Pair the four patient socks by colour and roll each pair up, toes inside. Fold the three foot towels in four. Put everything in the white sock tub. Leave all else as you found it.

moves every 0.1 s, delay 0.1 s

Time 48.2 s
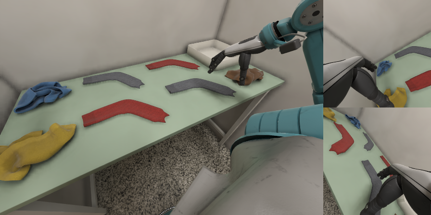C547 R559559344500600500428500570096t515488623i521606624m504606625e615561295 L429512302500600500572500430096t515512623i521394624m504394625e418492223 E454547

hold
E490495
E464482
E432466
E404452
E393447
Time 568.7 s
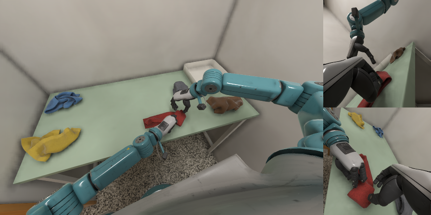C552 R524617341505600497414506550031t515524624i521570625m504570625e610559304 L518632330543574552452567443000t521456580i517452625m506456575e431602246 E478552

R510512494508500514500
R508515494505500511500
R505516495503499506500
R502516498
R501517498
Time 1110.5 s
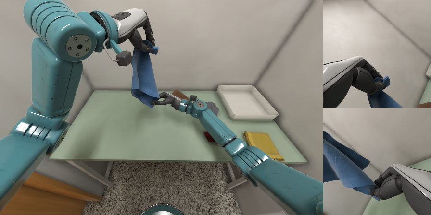C546 R489595348407495464464500593000t515538625i521549625m505548626e572599277 L491532343534574558463567436002t517465625i522448626m506448627e421569288 E495546

hold
hold
hold
hold
R503498500501501498500 L498501500
R506496500502501496500 L496502501499500501500
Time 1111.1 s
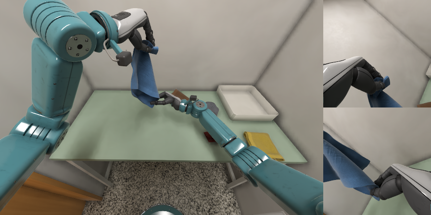C546 R489595348407495464464500593000t515538625i521549625m505548626e572599277 L491532343534574558463567436002t517465625i522448626m506448627e421569288 E495546

R510493500504501493500 L492503501497499501500
R513490500505502491500 L489504501496499501500
R515487500506502489500 L487505501496499501500
R516486500507502488500e531483505 L486506501496499501500
R517486499507503488500 L486506501495499501500
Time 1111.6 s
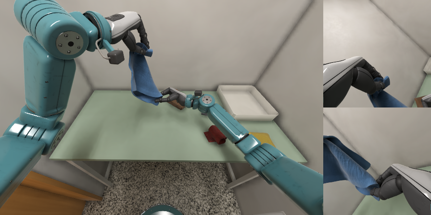C546 R495591348406512468467497594000t515538625i521549625m505548626e582596278 L485534344531578555463563432002t517465625i522448626m506448627e418569287 E495546

R517485499507503488500 L487506501495499501500
R515485499507503488500 L488506501495499501500
R514485500507503488500 L489507501495499501500
R513484500507503488500 L490507501496499501500
R513484500507503488500 L491507501496499501500
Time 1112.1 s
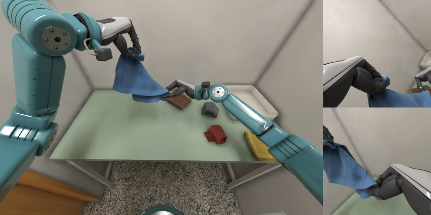C547 R502582351410537476471492595000t515538625i522549625m505548626e595584283 L477536347529583548464556425002t516466625i522448626m506448627e413567289 E495546

R511484499507503488500 L493508501495499500500
R510484499506503488500 L495508501495499500500
R508484499506503488500 L496508501495499500500
R508484499506503488500 L497508501495499500500m499515492
R507484498507503488500 L498509501495499500500
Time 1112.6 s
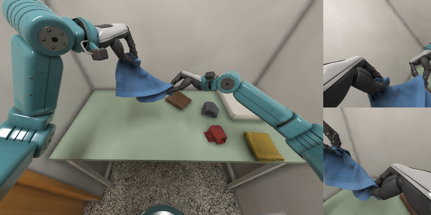C547 R507575351419558487474486596000t515538625i522550625m505548626e602573285 L474540347528587542465550420002t516466625i522449626m506448627e411568288 E495546

R506483498507504488500 L499509501496500500500
R506483499506504488500 L500509501496500500500
R506482499506504488500 L499509501495499500500
R507482499507504488500 L499510501495499500500
R506482499507505488500 L499510501495499500500
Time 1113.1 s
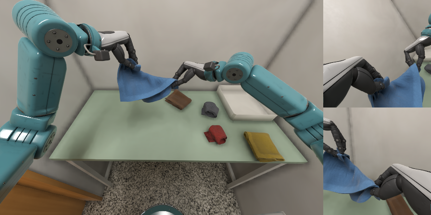C547 R511567351434575500478480595000t515538625i522550625m505548626e605565288 L473545348528590535466543416002t515466625i521449626m503449626e411568288 E495546

R505482499507505488500 L499510501496499500500
R504482499506504488500 L499510502496499499500
R505482499506504488500 L499510502495500499500
R504481498507505488500 L500510501495500499500
R503481498507505488500e494481509 L500511500496499499500
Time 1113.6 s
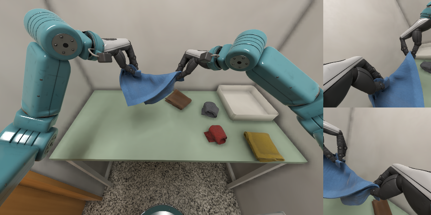C547 R515558351452586515481473594000t515538625i522550625m505548625e603557292 L473551348529592527467536413002t515466625i521449626m503449626e412570287 E495546

R503481498506505488500e492480510 L499511501496499499500
R503481499506505488500e491481510 L499511501495499499500
R502482499507505488500e489482510 L499512501495500499500
R501480499507505489500e488481510 L500512501496500499500
R500480499507505489500 L499512501496499499500
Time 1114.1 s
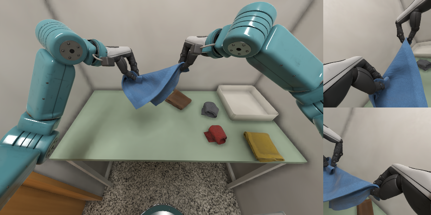C546 R519550347474592530483465592000t515538625i522550625m505548625e600549294 L475559345530593520469530410002t515467625i521450626m503449626e413574283 E495546

R499482499506505489500 L500511501496499499500
R499484499505505490500 L500510501496500499500
R500487499504504493500 L500508501497500499500
R500491500503503495500 L500505501498500500500
R500496500 L500503500499500500500
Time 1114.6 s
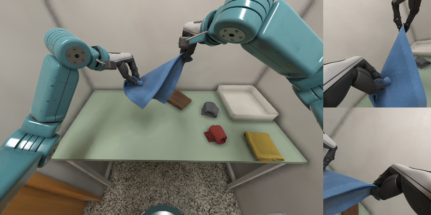C547 R518540351491591540484459590000t515538625i522550625m505548625e592539302 L473562349532594515470525408002t515467625i521450626m503449626e412575285 E495546

R500498500501500499500
hold
R500500500
hold
hold
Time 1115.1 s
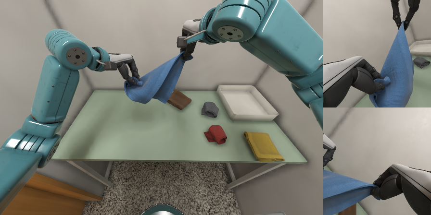C546 R520540347493591542484458589000t515538625i522550625m505548625e593539299 L475564345532594514470524408002t515467625i521450626m503449626e414576282 E495546

Lt504467486i497519491m502511494
Lt502484494i499503497m501498497
Lt500504499i499485501m501484500
Lt500512499i499479499m501485499
Lt500514500i500480499m502483499
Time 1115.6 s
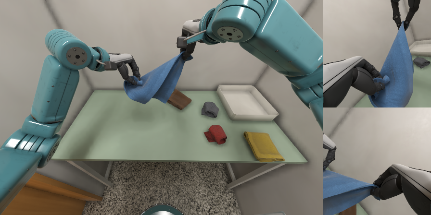C547 R518539351493591542484458589000t515538625i522550625m505548625e591538302 L473563348532594514470524408013t515468624i521441626m503439626e412575284 E495546

Li500488499
Lt500503500i500497500m501495500
hold
Lm500502500
hold
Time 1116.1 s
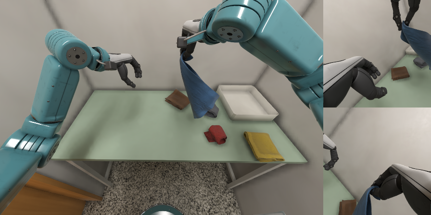C547 R518539351493591542484458589000t515538625i522550625m505548625e591538302 L473563348532594514470524408037t515479624i521427625m504427625e412575284 E495546

hold
hold
hold
hold
hold
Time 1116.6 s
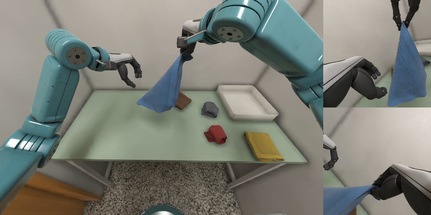C547 R518539351493591542484458589000t515538625i522550625m505548625e591538302 L473563348532594514470524408037t515479624i521427625m504428625e412575285 E495546

hold
hold
hold
hold
hold
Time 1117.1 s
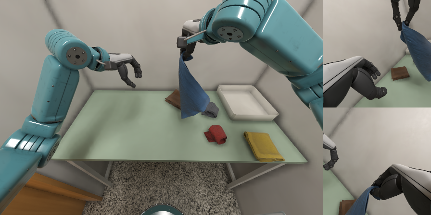C547 R518539351493591542484458589000t515538625i522550625m505548625e591538302 L473563348532594514470524408037t515479624i521427625m504428625e412575285 E495546

hold
hold
hold
hold
hold
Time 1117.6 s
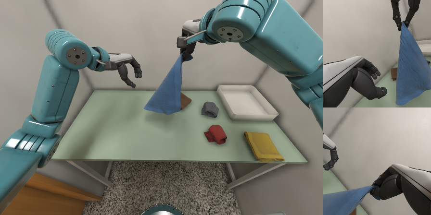C547 R518539351493591542484458589000t515538625i522550625m505548625e591538302 L473563348532594514470524408037t515479624i521427625m504428625e412575285 E495546

hold
hold
hold
hold
hold
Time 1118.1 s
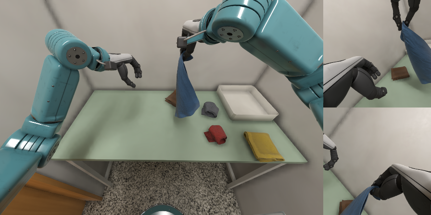C547 R518539351493591542484458589000t515538625i522550625m505548625e591538302 L473563348532594514470524408037t515479624i521427625m504428625e412575285 E495546

hold
hold
hold
hold
hold
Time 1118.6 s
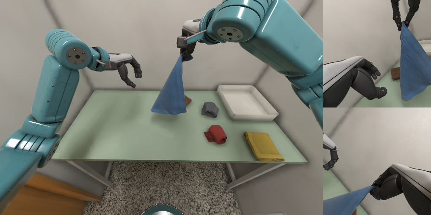C547 R518539351493591542484458589000t515538625i522550625m505548625e591538302 L473563348532594514470524408037t515479624i521427625m504428625e412575285 E495546

hold
hold
hold
hold
hold
